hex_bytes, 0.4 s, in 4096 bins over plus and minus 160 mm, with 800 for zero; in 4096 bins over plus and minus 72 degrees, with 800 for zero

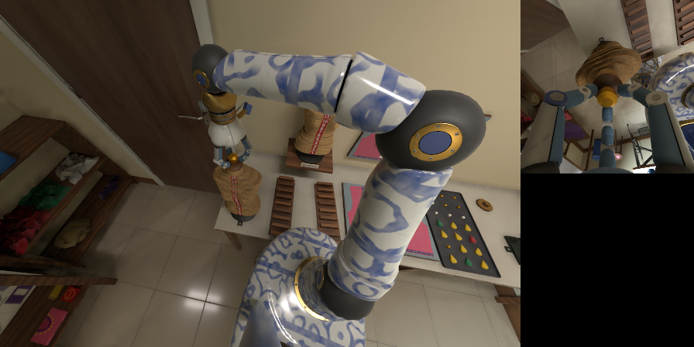R -83 412 319, 0 100 0, 45 0 -89, 35, tips 0 -25 147, 22 13 146, -22 13 147. Base. Camera 829, 0 84 53, 100 0 0

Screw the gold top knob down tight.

7FE807806801800A38E938008408017C47D58068497D5806800800800
